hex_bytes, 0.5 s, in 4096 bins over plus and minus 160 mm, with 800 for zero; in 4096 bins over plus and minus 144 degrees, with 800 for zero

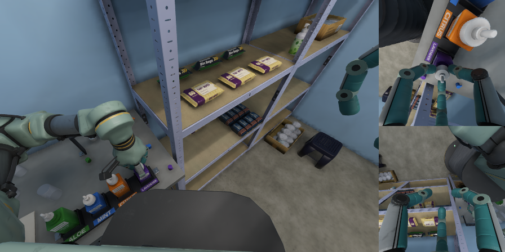R 227 128 118, 0 100 0, -100 0 -5, 45, tips 0 -31 147, 26 15 146, -26 15 146. L -177 488 232, 0 100 0, -100 0 -8, 29, tips 0 23 145, 19 -11 145, -20 -12 145. Base. Camera 1443, 0 76 65, 100 0 0

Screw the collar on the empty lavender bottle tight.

800800800800800800AEC8008008008008008008008008007FB7FD8018008037C2F148006F978C6BF8AE7559448BE757800800800
